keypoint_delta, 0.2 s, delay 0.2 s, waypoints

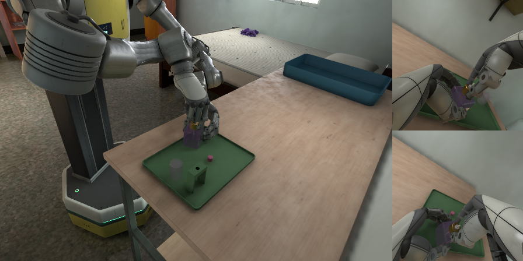R 29 389 568, 0 100 -1, 52 -1 -85, 14, tips 15 29 134, 17 70 135, 7 49 68, -11 46 60. L 34 428 577, -42 37 -82, -89 0 46, 47, tips 13 -16 134, 25 -80 135, 7 -79 135, -11 -78 131. Camera 478, 5 59 80, 100 -8 0

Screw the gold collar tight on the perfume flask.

R498500499486500489520500515t500498500i500503500m500500500r500498502 L500499500513501493488501507t498464491i499520495m499510497r500505499
